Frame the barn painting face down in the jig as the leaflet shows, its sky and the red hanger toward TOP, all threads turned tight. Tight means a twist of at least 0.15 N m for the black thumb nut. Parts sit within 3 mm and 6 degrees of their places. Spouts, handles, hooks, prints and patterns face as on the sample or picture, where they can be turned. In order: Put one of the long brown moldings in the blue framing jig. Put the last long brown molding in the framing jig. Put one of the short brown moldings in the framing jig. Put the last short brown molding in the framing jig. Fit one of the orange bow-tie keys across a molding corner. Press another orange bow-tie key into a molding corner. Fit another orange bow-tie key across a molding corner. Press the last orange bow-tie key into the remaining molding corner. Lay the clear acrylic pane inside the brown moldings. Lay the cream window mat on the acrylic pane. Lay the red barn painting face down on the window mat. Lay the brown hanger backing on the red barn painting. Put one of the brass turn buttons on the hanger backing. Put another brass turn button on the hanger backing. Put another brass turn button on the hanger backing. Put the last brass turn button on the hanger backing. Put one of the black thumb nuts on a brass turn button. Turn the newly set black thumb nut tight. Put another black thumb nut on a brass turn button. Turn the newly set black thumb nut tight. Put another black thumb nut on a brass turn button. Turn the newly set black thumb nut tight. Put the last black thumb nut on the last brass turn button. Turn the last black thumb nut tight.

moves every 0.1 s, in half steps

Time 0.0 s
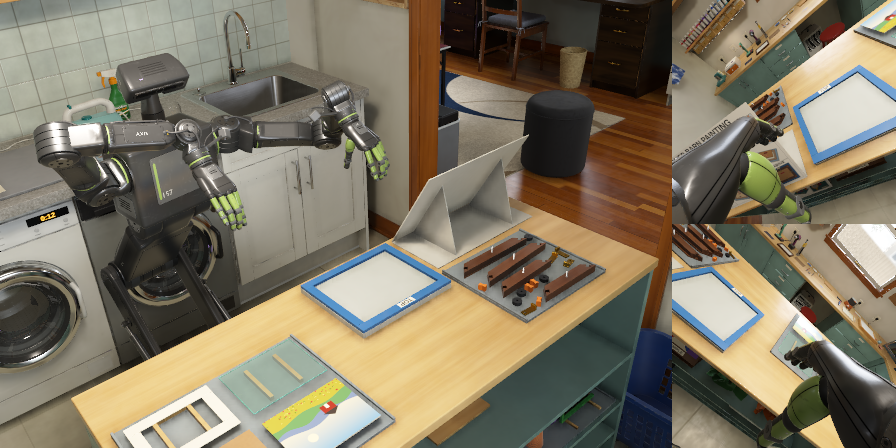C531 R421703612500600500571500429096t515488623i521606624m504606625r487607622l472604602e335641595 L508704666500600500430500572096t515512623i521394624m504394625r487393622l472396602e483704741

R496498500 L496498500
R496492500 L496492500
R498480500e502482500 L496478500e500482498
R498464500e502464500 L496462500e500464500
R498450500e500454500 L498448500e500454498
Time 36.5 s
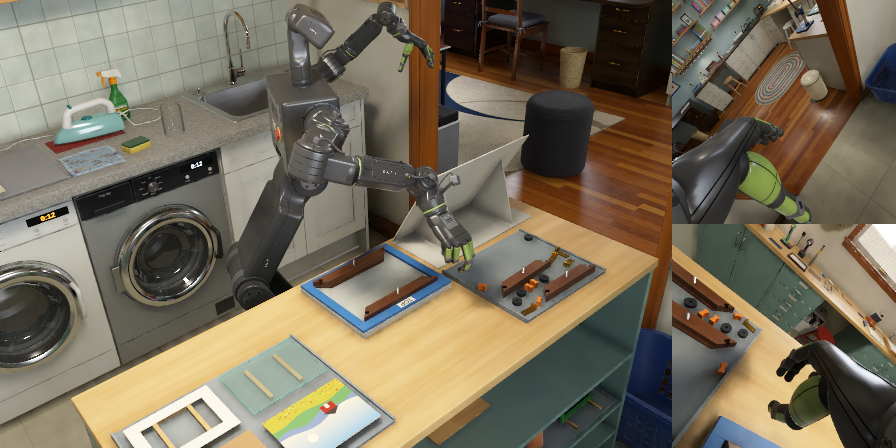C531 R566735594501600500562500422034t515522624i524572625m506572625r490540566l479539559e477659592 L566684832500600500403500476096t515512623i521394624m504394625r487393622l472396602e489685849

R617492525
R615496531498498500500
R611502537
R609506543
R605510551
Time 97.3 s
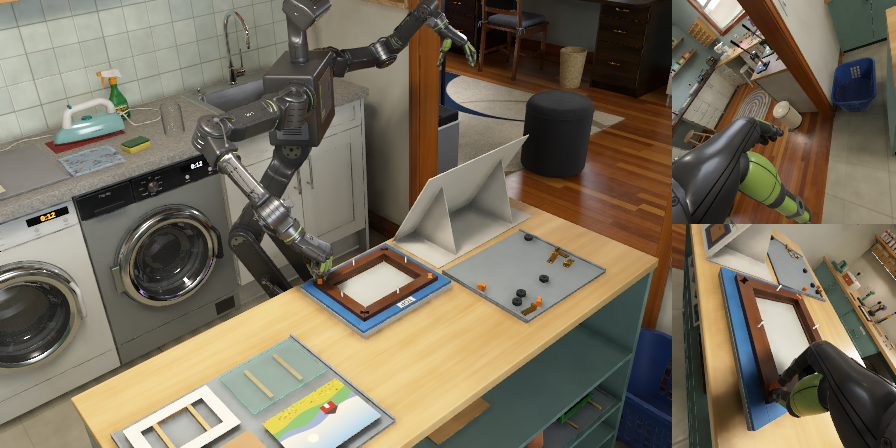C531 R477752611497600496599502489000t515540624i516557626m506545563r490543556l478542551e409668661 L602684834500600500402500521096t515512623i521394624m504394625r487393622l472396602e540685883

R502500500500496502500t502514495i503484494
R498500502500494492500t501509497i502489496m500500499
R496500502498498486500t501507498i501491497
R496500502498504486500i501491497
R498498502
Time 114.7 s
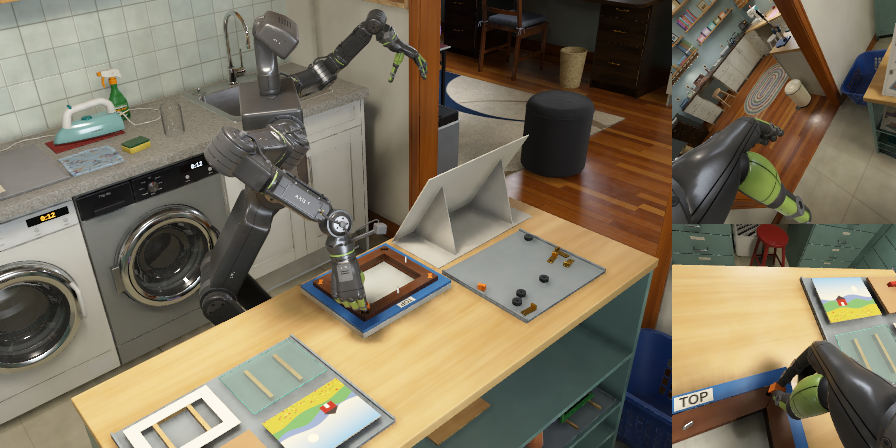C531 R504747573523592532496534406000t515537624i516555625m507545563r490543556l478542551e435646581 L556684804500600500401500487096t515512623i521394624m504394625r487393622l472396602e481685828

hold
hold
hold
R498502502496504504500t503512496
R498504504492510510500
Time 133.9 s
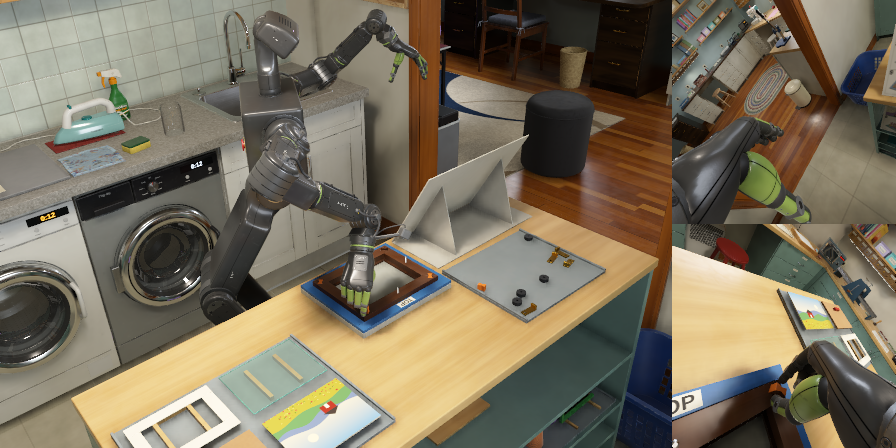C531 R504752575495600499483498401008t515530624i515564626m507542572r490541564l479539558e457658573 L556684804500600500401500487096t515512623i521394624m504394625r487393622l472396602e481685828

R496478500500500490500m499501502
R496474502502500492500r500499501l500500501
R496476502
R498484502m500501501
hold
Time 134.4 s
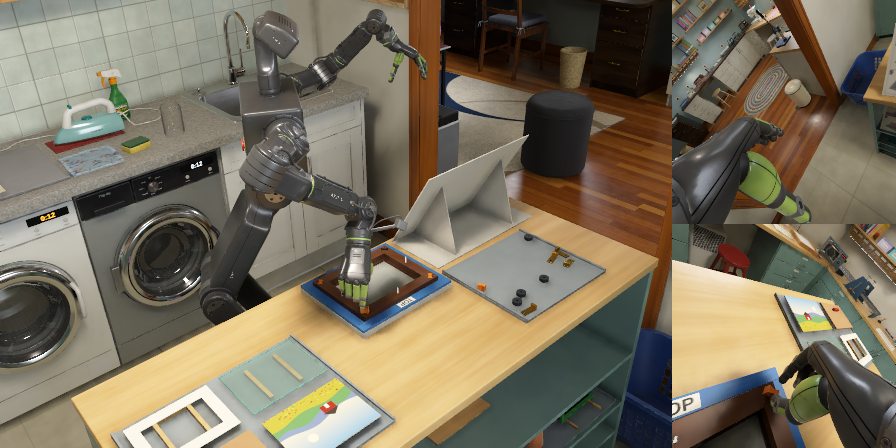C531 R504747576500600500483500401008t515530624i515564626m506543574r490540566l479539560e453654574 L556684804500600500401500487096t515512623i521394624m504394625r487393622l472396602e481685828

Rm500500501
hold
R500500504
R500500518
R501500532
R501506526
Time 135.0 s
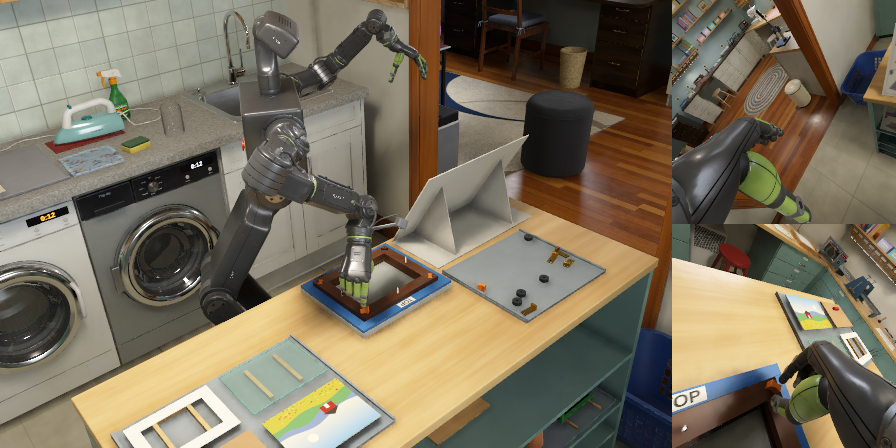C531 R504747579500600500483500401008t515530624i515564626m506543574r490540566l479539560e455656573 L556684804500600500401500487096t515512623i521394624m504394625r487393622l472396602e481685828

R500512512
R498516502
R496518500
R496524502
R498526500
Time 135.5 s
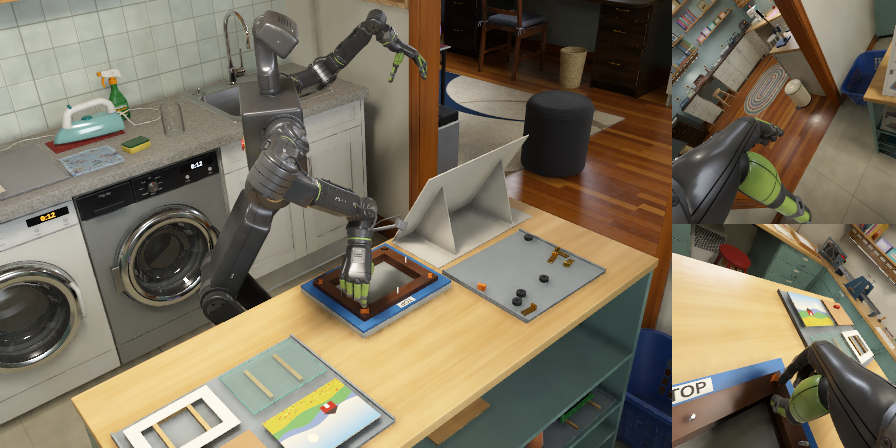C531 R504750580500600499483499401006t515530624i516560625m506543574r490540566l479539560e457658573 L556684804500600500401500487096t515512623i521394624m504394625r487393622l472396602e481685828

R498528502502500500500i499504501
R498534502
R498536504i499507502
R500536504i499508503
hold
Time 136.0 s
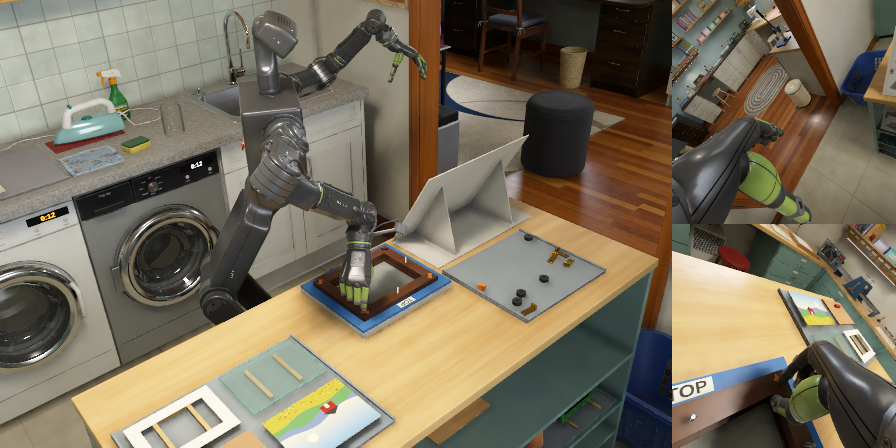C531 R504753580501600497482497402006t515530624i516560624m506543575r490540566l479539560e459660572 L556684804500600500401500487096t515512623i521394624m504394625r487393622l472396602e481685828

Ri498508503
R498522502i498509503
hold
R498518502t500501500i499505502
R498496502t500506499i500498500m500500499r500500499l500500499
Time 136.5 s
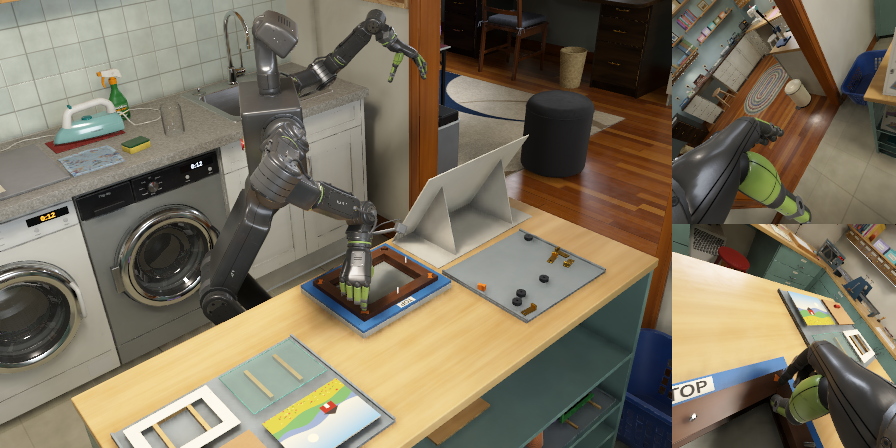C531 R504753580501600497483497402006t515531624i515561625m506543574r490540566l479539560e459660572 L555684805500600500401500487096t515512623i521394624m504394625r487393622l472396602e481685828

R502468502506500502500t501513497i501490497m500500497r500500497l500500497
R522430505504502500500t502519494i503481493l501500497
R544412515502506500500t501514496i502486495m500500497r500500497
R575434526500512500500t500492503i499508503m500500502r500500502l500500502
R595462532500514500500r500500502l500500502
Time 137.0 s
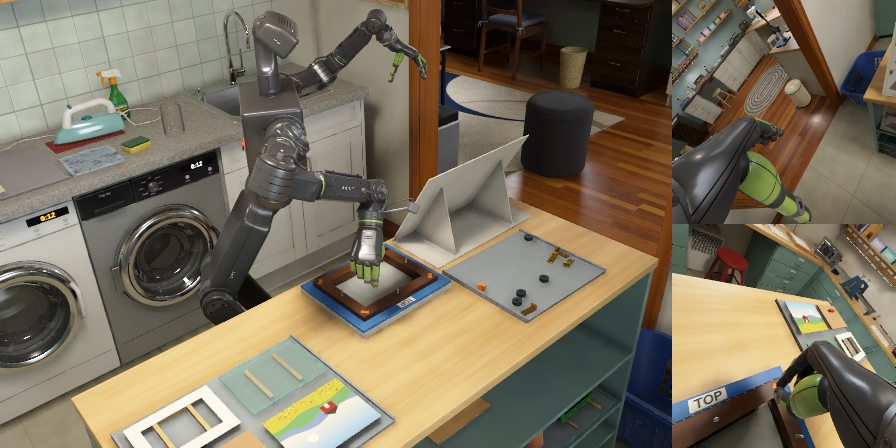C531 R514738583501600499478499402000t515541623i517553624m506543571r490540563l479539557e459661572 L555684804500600500401500487096t515512623i521394624m504394625r487393622l472396602e481685828

R579484526502510500500t500493502i499507502
R550494515502506500500r500500502l500500501
R532496509500504500500
R526494509498504500500
R528494511498504498500
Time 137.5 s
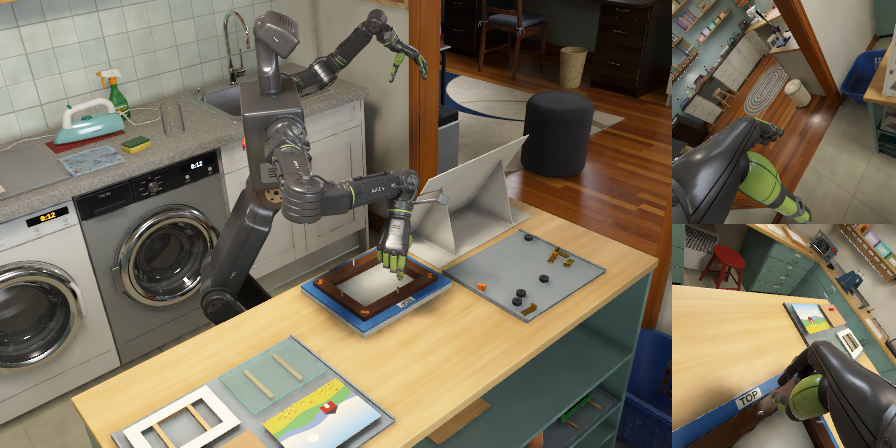C531 R529736587500600500472500404003t515534625i516560625m506544574r490540566l478539559e473674572 L556684804500600500401500487096t515512623i521394624m504394625r487393622l472396602e481685829

R530496511500504498500
R532498509500506500500e534522507 Le502500502
R530498509e536510509
R530496509500504500500e536498509 Le496496504
R528496509500504500500e534496507
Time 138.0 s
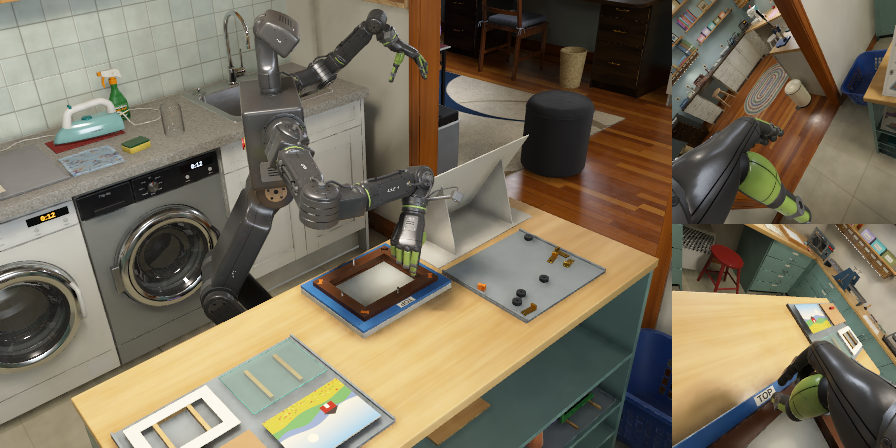C531 R537735590500600500468500405003t515534625i516560625m506544574r490540566l478539559e482678574 L556684804500600500401500487096t515512623i521394624m504394625r487393622l472396602e480684829

R530494509500504498500e536498511
R530496509500504498500e534498511
R528498509500504500500e534500513
R528496509500504500500e534498513
R534498511500506500500e538498517
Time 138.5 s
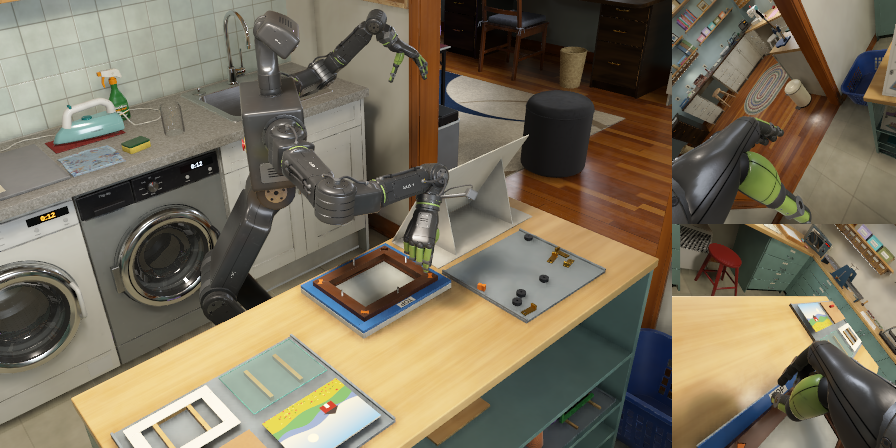C531 R546735592500600500464500407003t515534625i516560625m506544574r490540566l478539559e491678577 L556684804500600500401500487096t515512623i521394624m504394625r487393622l472396602e480684829

R567502520500510498500e569500534
R599506529500512498500
R615508535500514500500
R615516535500516500500
R601534531500514498500
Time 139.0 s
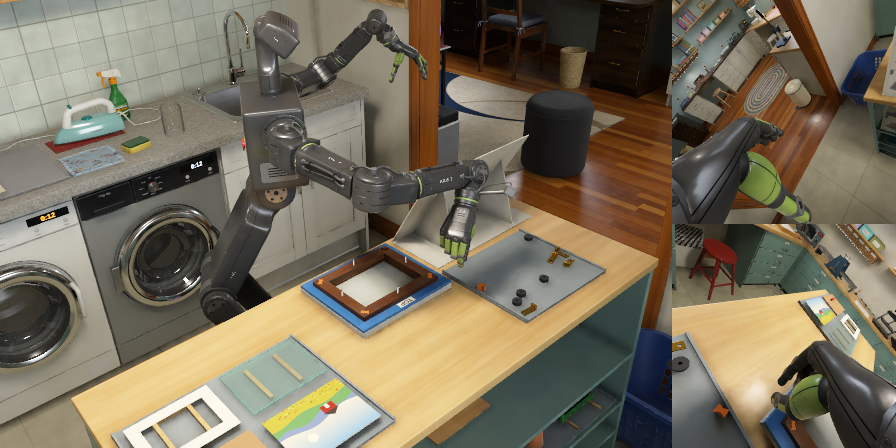C531 R571738600500600500453500412003t515534625i516560625m506544574r490540566l478539559e514680593 L556684804500600500401500487096t515512623i521394624m504394625r487393622l472396602e480684829

R581552526498510498500
R546556513498506498500
R514550504
R498528498
R496508498
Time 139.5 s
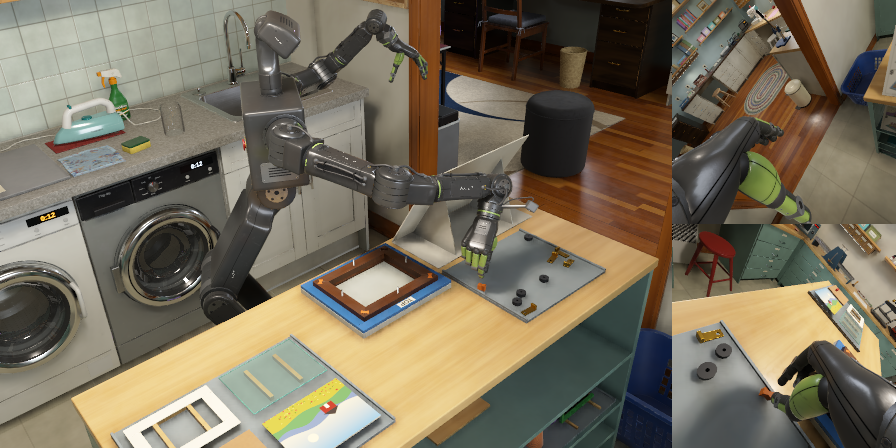C531 R583750603500600499449499414003t515534625i516560625m506544574r490540566l478539559e524686605 L556684804500600500401500487096t515512623i521394624m504394625r487393622l472396602e480684829

hold
hold
R498514500
R496528500500498500500
R496528500
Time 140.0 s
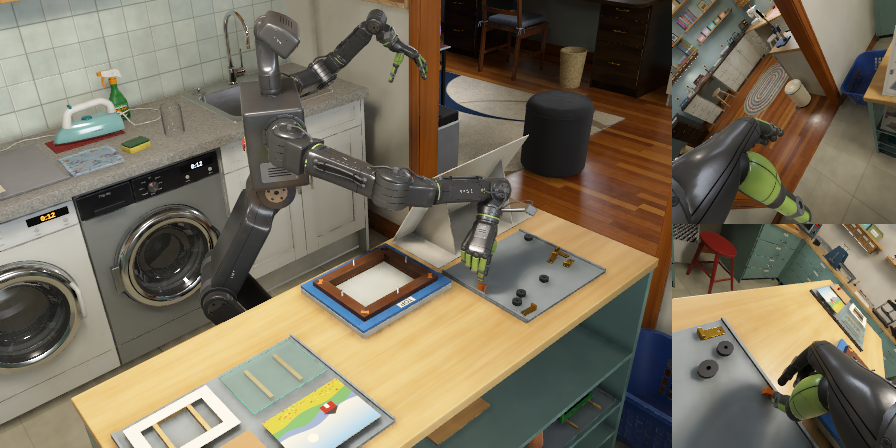C531 R583753603500600499449499414003t515534625i516560625m506544574r490540566l478539559e524688606 L556684804500600500401500487096t515512623i521394624m504394625r487393622l472396602e480684829

R498520500
R498516500
R498512500
R498512500e504500508
R498510500
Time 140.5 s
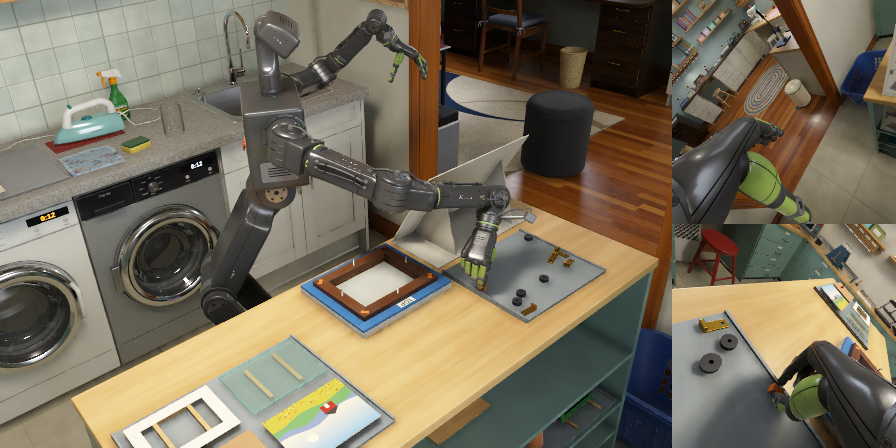C531 R583758603500600500450500414003t515534625i516560625m506544574r490540566l478539559e524690607 L556684804500600500401500487096t515512623i521394624m504394625r487393622l472396602e480684829

R498504500
hold
hold
Rt499506500i500495500
hold
Rt500506500i501494500
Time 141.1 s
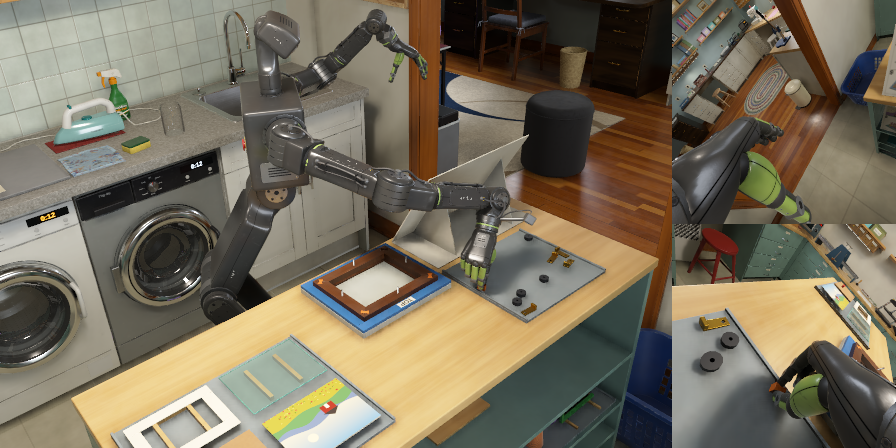C531 R583759603500600499450500414000t515536625i516558626m506544574r490540566l478539559e524690607 L556684804500600500401500487096t515512623i521394624m504394625r487393622l472396602e480684829

Rt501503499i501496499
Rt501508497i501492497m500500499r500500498l500500499
Rt501513495i502488495m500500497r500500497l501500497
R498496500t501514495i502487495
R496478500i502487495m500500497r500500497l501501497
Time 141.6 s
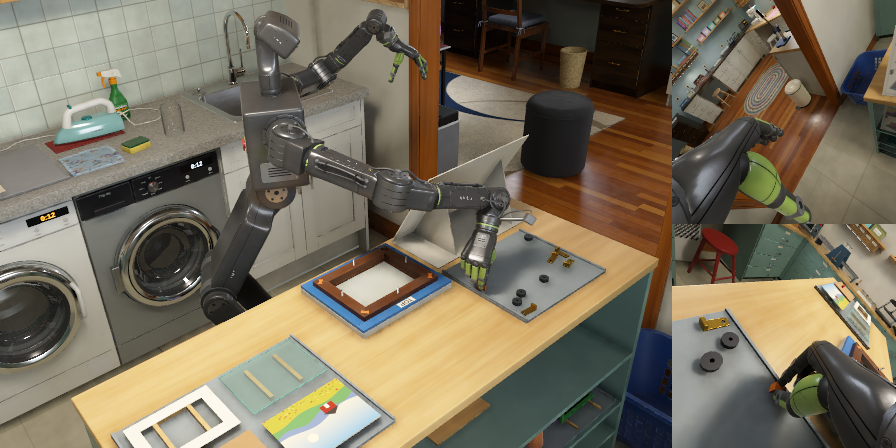C531 R583759603500600499450500414000t515539624i516556626m506544572r490540564l479539557e524690607 L556684804500600500401500487096t515512623i521394624m504394625r487393622l472396602e480684829

R496454500m500500497r500500497
R498430500m500500497r500500497l500500498
R498418502t502513495m500500497r500500497l500500498
R498426500
R496448500m500500497r500501497l500501498
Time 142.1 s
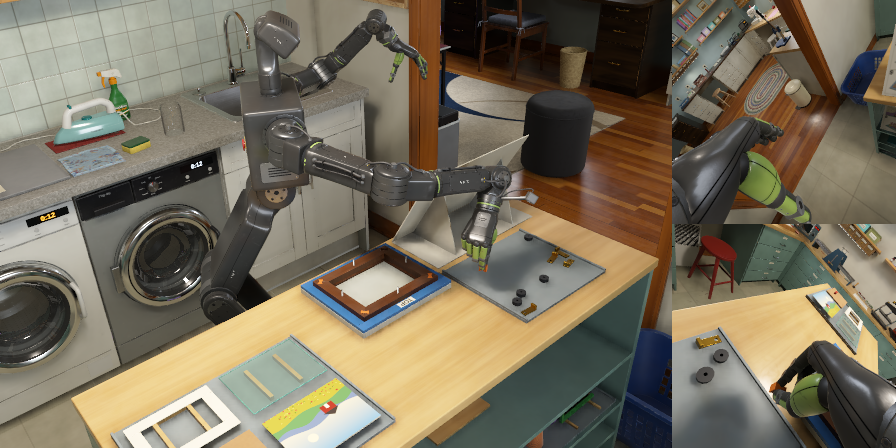C531 R583743603500600499450500414000t515539624i516556626m506544567r491540560l479540554e523683604 L556684804500600500401500487096t515512623i521394624m504394625r487393622l472396602e480684829

R498474500
Rt502513496m500500497l500501498
R498498500m500500497r499501499
hold
hold
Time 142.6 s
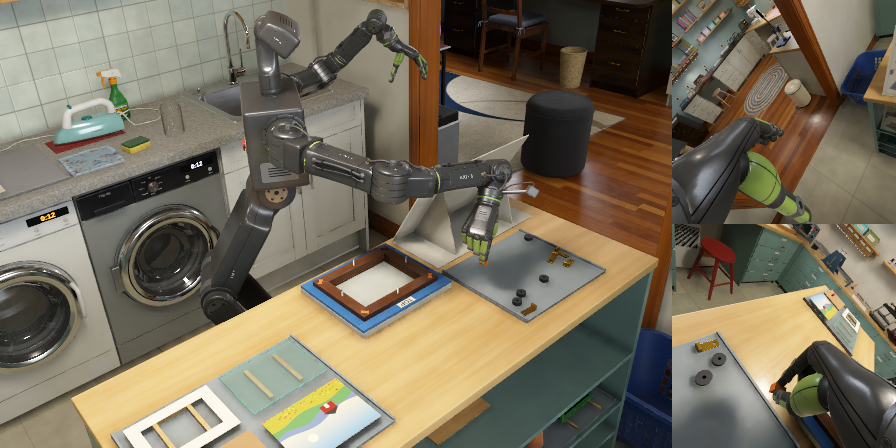C531 R583739603500600499450499414000t515538624i516556626m506544563r490541557l478541551e523682603 L556684804500600500401500487096t515512623i521394624m504394625r487393622l472396602e480684829

Rm500501499r500501499l500501499
hold
R496498500
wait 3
B497501497
B488505487
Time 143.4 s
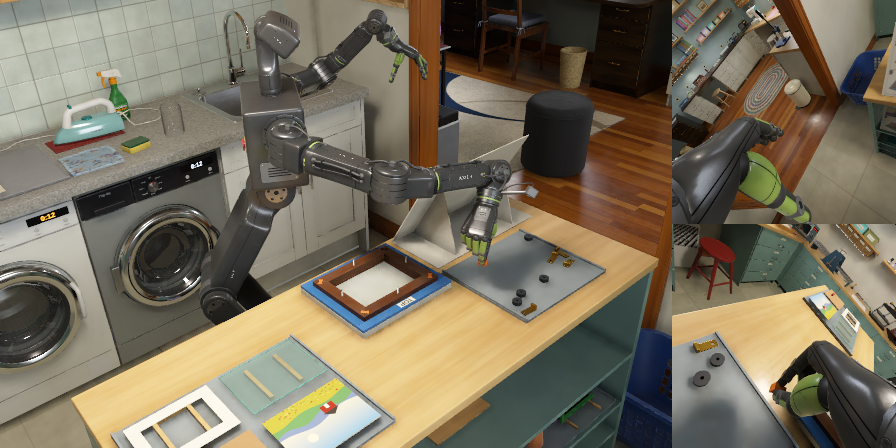C531 R581740603500600499449499414000t515538624i516556626m507545562r490542556l478542551e522682603 L556684803499600500401499487096t515512623i521394624m504394625r487393622l472396602e480684829

B475511474
B463517461
B453521452
B447524445
B444525441
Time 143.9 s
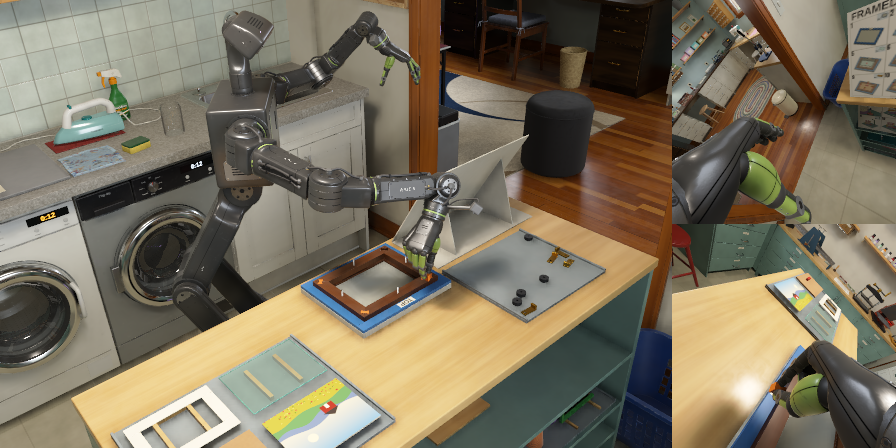C531 R538739589500600499436500424000t515538624i516556626m507545562r490542556l478542551e485681598 L546684791500600500400500504096t515512623i521394624m504394625r487393622l472396602e476684829

B445525442
B449523446
B457520454
B467515464
B479510477
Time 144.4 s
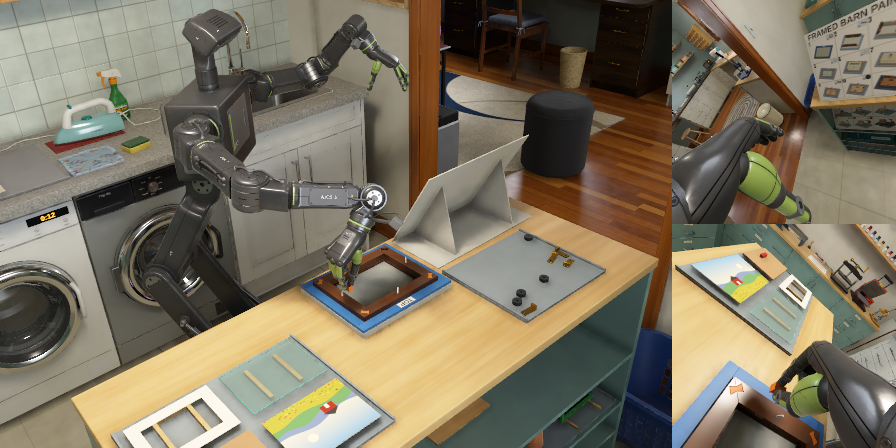C531 R495739583500600499424500435000t515539624i516556626m507545562r490542556l478542551e440682602 L536684781500600500402500520096t515512623i521394624m504394625r487393622l472396602e474684829

B491504490
hold
hold
R500500496
hold
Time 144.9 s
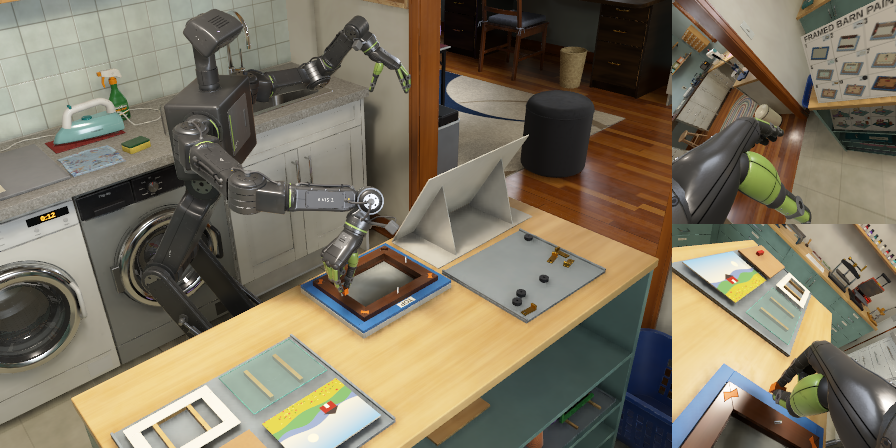C531 R492740582499600499423499436000t515539624i516556626m507545562r490542556l478542551e436682603 L537685779499600500402499522096t515512623i521394624m504394625r487393622l472396602e474684829

R490492502500500498500
hold
R498498502
hold
hold
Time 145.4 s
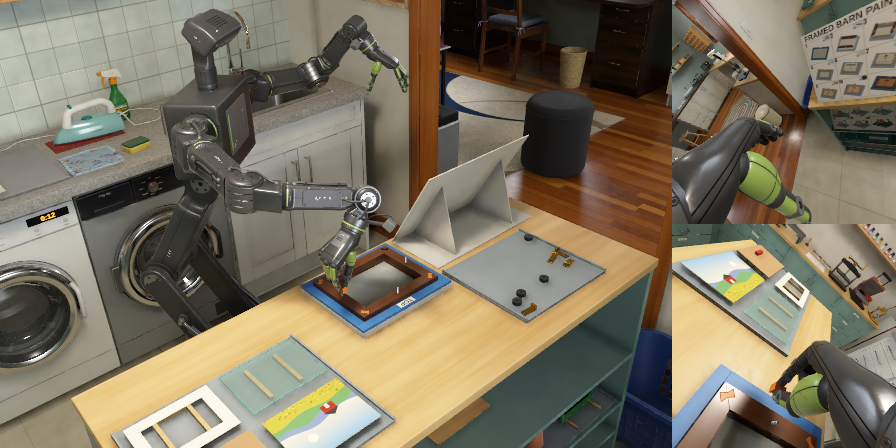C531 R491739582500600500423500436000t515539624i516556626m507545562r490542556l478542551e435682602 L536684779500600500402500522096t515512623i521394624m504394625r487393622l472396602e473684829

R507494520496494500500
R515488542494488502500e516492512
R528484567490480502500e535474521
R538484587486474502500e545462531
R545484601482470502500e555456545 Le502500498
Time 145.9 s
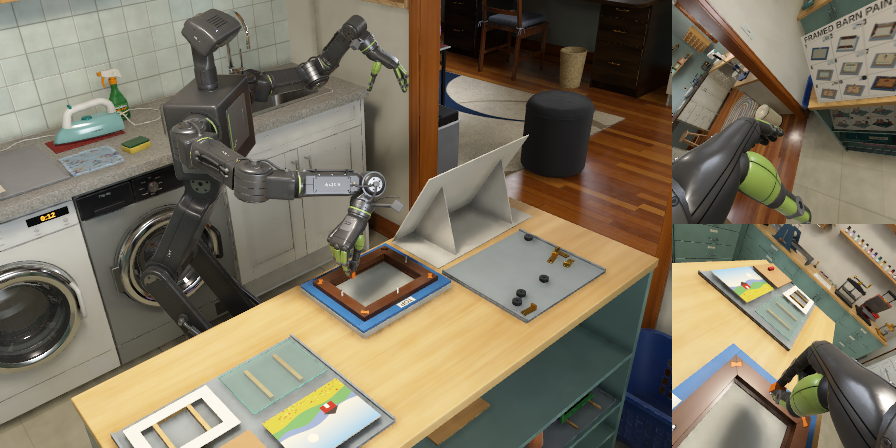C531 R497737595499600492433494426000t515539624i516556626m507545562r490542556l478542551e441677606 L536684779500600500402500522096t515512623i521394624m504394625r487393622l472396602e473684829

R545486603482470502500e562452556
R545490603484468502500e562466562
R543494601484468500500e556486563
R543500603482468498500e556502569
R543506601482470498500e552504575
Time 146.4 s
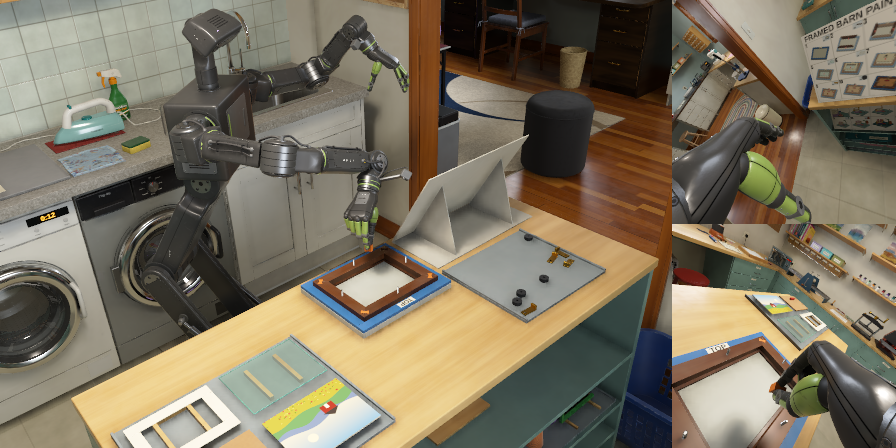C531 R511736625504596474459478411000t515539624i516556626m507545562r490542556l478542551e456670622 L536684780500600500402500522096t515512623i521394624m504394625r487393622l472396602e473684829

R543510601484470496500
R541516597484470496500
R536530587486472496500
R530542571490476496500
R515546542494486496500
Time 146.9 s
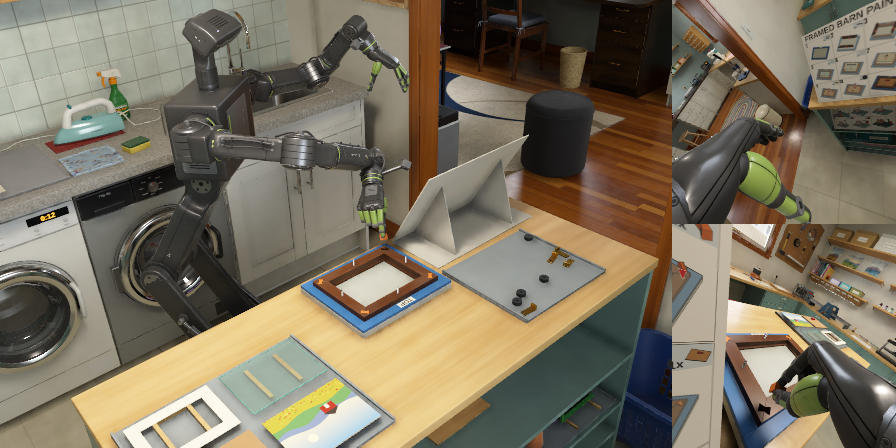C531 R521742646513593465480468408000t515539624i516556626m507545562r490542556l478542551e467676642 L536684780500600500402500522096t515512623i521394624m504394625r487393622l472396602e473684829

R504540514
R498522500500498498500
hold
hold
hold
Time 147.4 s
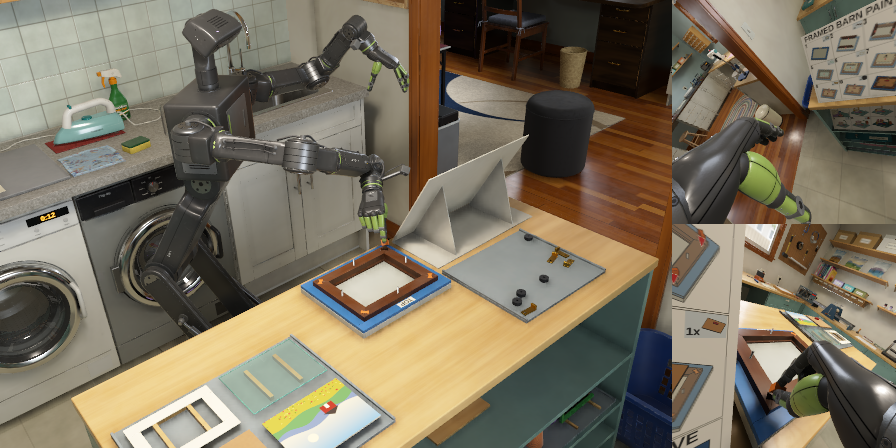C531 R521748648515592464482467408000t515539624i516556626m507545562r490542556l478542551e467680644 L536684780500600500402500522096t515512623i521394624m504394625r487393622l472396602e474684829

hold
hold
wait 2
R498498496
hold
R496498496t503513495r500501500
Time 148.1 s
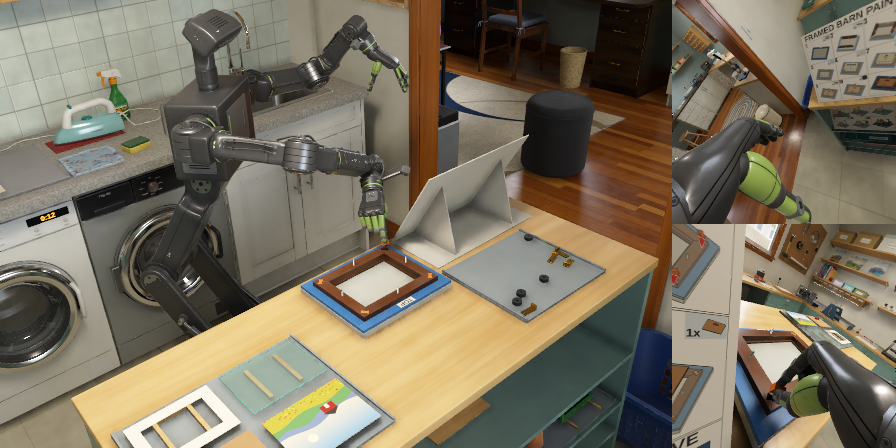C531 R522748648515592464482467408000t515539624i516556626m507545562r490542556l478542551e467679644 L536684780500600500402500522096t515512623i521394624m504394625r487393622l472396602e474684829

hold
hold
hold
R498500500498502500500e504500514
R498506504496504502500
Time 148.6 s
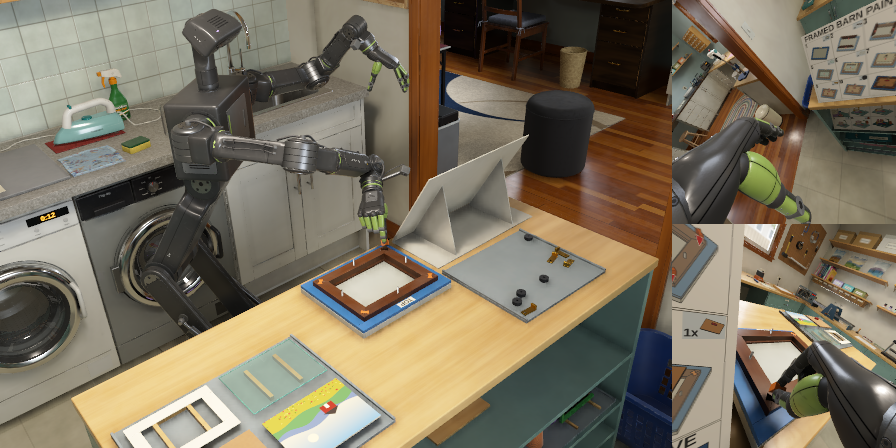C531 R521748648515592464481467408000t516539624i516556626m507545562r490543556l478542551e467679644 L536684780500600500402500522096t515512623i521394624m504394625r487393622l472396602e473684829

R498508506494504502500
R498510504492504502500
R498506502
R496504500498502500500
R496502498
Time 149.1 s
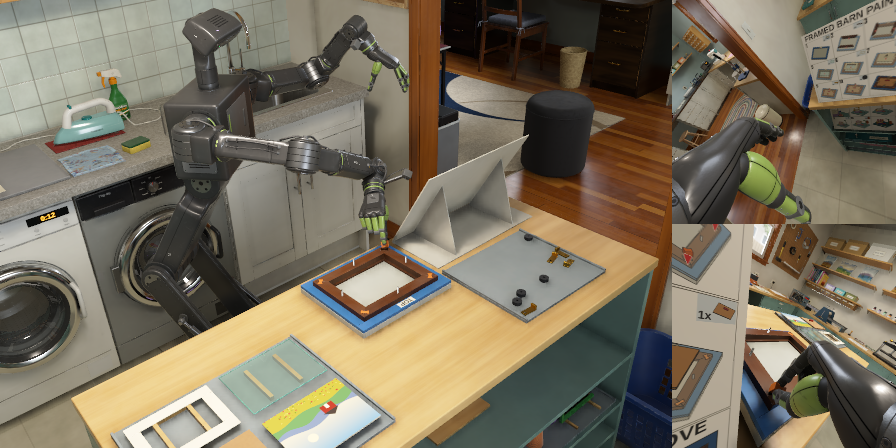C531 R521750649512590459479462410000t516539624i516556626m507545562r490543556l478542551e469682649 L536684780500600500402500522096t515512623i521394624m504394625r487393622l472396602e473684829

hold
R498502500
hold
R498502498
R496502498
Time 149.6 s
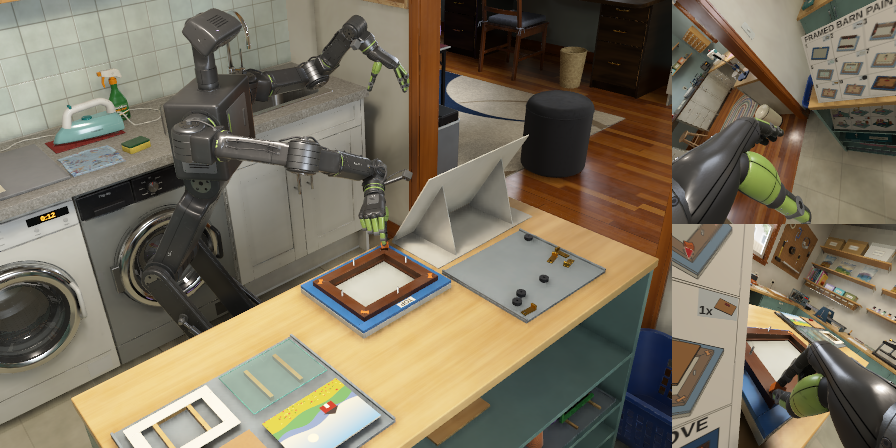C531 R521751649512590459479462410000t516539624i516556626m507545562r490543556l478542551e469683650 L536684780500600500402500522096t515512623i521394624m504394625r487393622l472396602e473684829

R498498498
hold
R496498498
hold
hold
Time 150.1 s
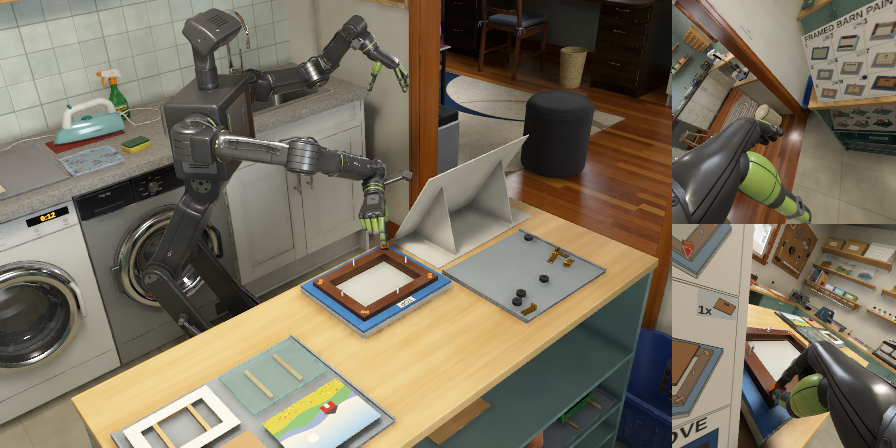C531 R521751649512590459479462410000t516539624i516556626m507545562r490543556l478542551e468683649 L536684780500600500402500522096t515512623i521394624m504394625r487393622l472396602e473684829

hold
hold
R496496498502498500500t501517494i503482493
R496494498504496498500i504481492
R494494494t502518493
